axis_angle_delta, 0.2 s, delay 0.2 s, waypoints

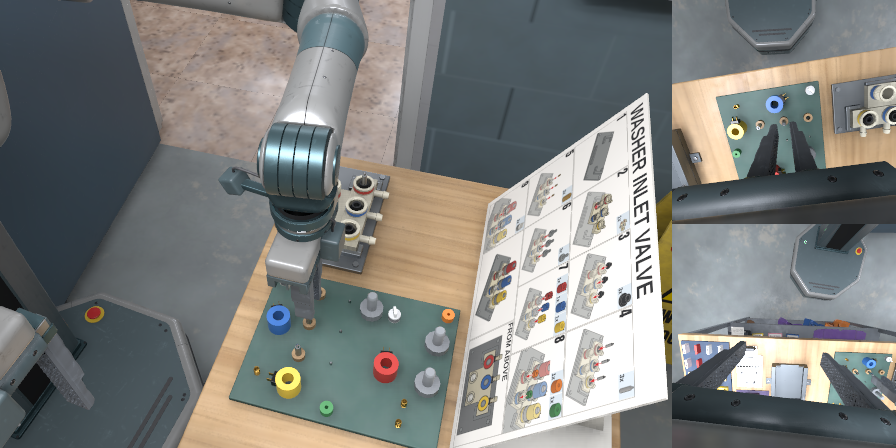R 475 -278 238, 0 0 -100, 0 100 0, 128. L 584 55 71, 0 0 -100, -10 100 0, 20. Camera 777 -346 776, -23 59 -78, 93 36 0

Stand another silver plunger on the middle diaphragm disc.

right position: 0.0 -0.1 0.0; rotation: -0.87 0.03 0.49 0.1
left position: -0.1 0.0 -3.4; rotation: -0.52 0.48 0.70 0.6
